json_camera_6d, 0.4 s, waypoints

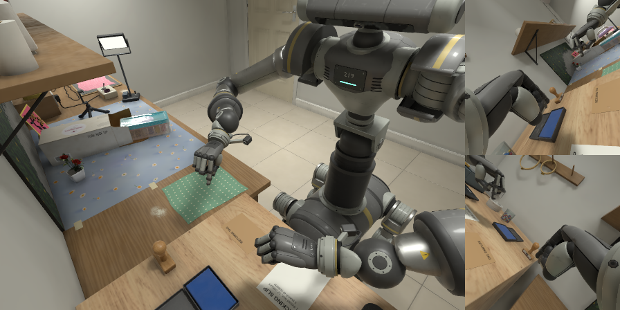R -66 71 682, -17 98 3, -33 -2 -95, 0, tips 18 37 68, 15 40 105, 5 37 62, -8 33 55, -19 32 50. L 60 191 503, -57 51 64, 75 64 16, 0, tips 18 -37 67, 15 -39 104, 5 -37 63, -9 -34 56, -18 -32 50. Camera 565, -6 -80 -59
{"right": {"position": [-0.066, 0.071, 0.682], "rotation": [0.930, 0.171, -0.325, -0.326, -0.024, -0.945], "gripper": 0.000, "thumb": [0.018, 0.037, 0.068], "index": [0.015, 0.040, 0.105], "middle": [0.005, 0.037, 0.062], "ring": [-0.008, 0.033, 0.055], "little": [-0.019, 0.032, 0.050]}, "left": {"position": [0.060, 0.191, 0.503], "rotation": [0.327, -0.578, 0.748, 0.755, 0.636, 0.161], "gripper": 0.000, "thumb": [0.018, -0.037, 0.067], "index": [0.015, -0.039, 0.104], "middle": [0.005, -0.037, 0.063], "ring": [-0.009, -0.034, 0.056], "little": [-0.018, -0.032, 0.050]}}

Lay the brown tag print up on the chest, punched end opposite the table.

{"done": true}
